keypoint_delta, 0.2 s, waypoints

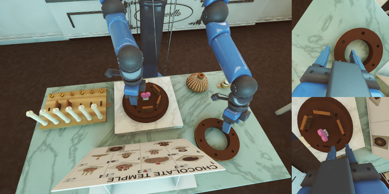R -46 510 313, 0 100 0, -10 -1 -100, 32. L 386 596 226, 21 94 -27, -79 0 -61, 66. Base. Camera 635, 0 85 53, 100 -1 0

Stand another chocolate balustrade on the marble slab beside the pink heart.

R461501511507501500491501503 L500500500 B500500500
